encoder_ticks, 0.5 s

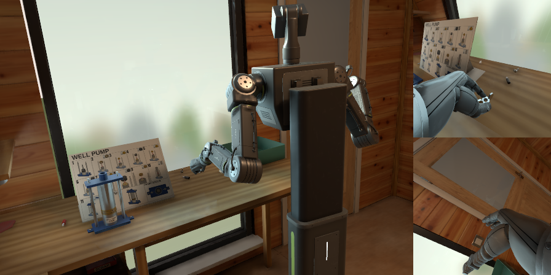R joints -12 25 58 131 77 -56 77, 399 -434 471, 75 65 12, 66 -74 -16, 81, tips 13 -10 103, 18 89 104, 3 90 105, -11 90 102, -24 88 86. L joints -37 13 10 130 -5 -47 80, 354 310 115, 51 -32 -80, -52 -86 1, 4, tips 13 -28 104, 13 -51 105, 5 -38 53, -9 -36 47, -18 -35 43. Torso joints 903. Base. Camera -1014 732 656, 91 -31 -26, -34 -94 -8
1907,2329,2707,3541,2928,1408,2924,81,13,-10,103,18,89,104,3,90,105,-11,90,102,-24,88,86,1623,2196,2162,3525,1989,1509,2964,4,13,-28,104,13,-51,105,5,-38,53,-9,-36,47,-18,-35,43,903,0,0,2048

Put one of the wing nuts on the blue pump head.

1907,2329,2707,3542,2928,1408,2923,81,13,-10,103,18,89,104,3,90,105,-11,90,102,-24,88,86,1590,2191,2329,3583,1963,1366,3135,0,14,-38,101,14,-42,102,5,-38,53,-9,-36,47,-18,-34,44,903,0,0,2048
